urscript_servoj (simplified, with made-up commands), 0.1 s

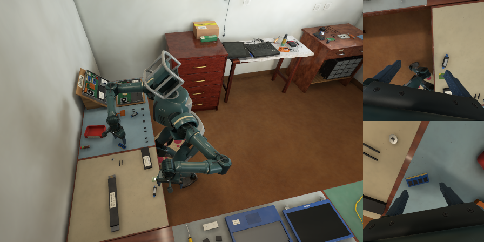R joints 92 24 -93 103 -88 88 51, 419 -49 53, -1 -1 -100, 46 -89 0, 80. L joints 98 105 -79 123 -81 108 -105, 265 460 142, -1 0 -100, 83 -56 -1, 110. Torso joints 248. Base. Camera 434 920 1228, -31 -59 -75, -88 47 0
right: servoj([1.6035, 0.4209, -1.6158, 1.7910, -1.5432, 1.5413, 0.8874])
right: rq_move(70)
left: servoj([1.7154, 1.8274, -1.3770, 2.1383, -1.4120, 1.8801, -1.8344])
left: rq_move(0)
set_torso([0.248])
set_base([0.000, 0.000, 0.0000])

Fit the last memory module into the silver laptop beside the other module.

right: servoj([1.5723, 0.3591, -1.6335, 1.7331, -1.5812, 1.5107, 0.8684])
set_base([0.000, 0.000, -0.0002])
